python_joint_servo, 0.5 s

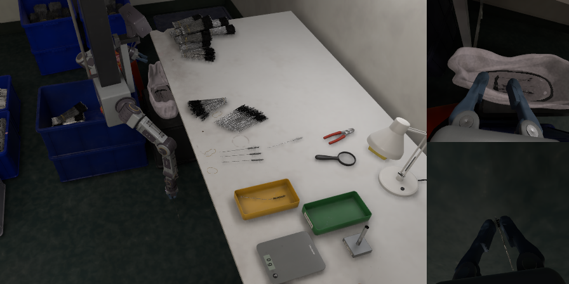R joints 51 43 28 68 -3 4 46, 179 -390 92, 0 3 -100, 99 -10 0, 7. L joints 114 125 100 144 63 -9 101, 294 368 604, 79 -22 -58, -26 -97 1, 28. Torso joints 17. Base. Camera -184 -1809 2058, 29 64 -72, 92 -40 1
right.servo_j([0.890, 0.755, 0.481, 1.187, -0.049, 0.069, 0.800])
right.gripper.move(0.007)
left.servo_j([1.983, 2.182, 1.739, 2.508, 1.099, -0.165, 1.770])
left.gripper.move(0.028)
torso.move(0.017)
base.move(0.000, 0.000, 0.000)

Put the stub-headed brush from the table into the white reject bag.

right.gripper.move(0.008)
left.servo_j([1.983, 2.183, 1.740, 2.509, 1.100, -0.165, 1.770])
base.move(-0.004, 0.022, -0.012)
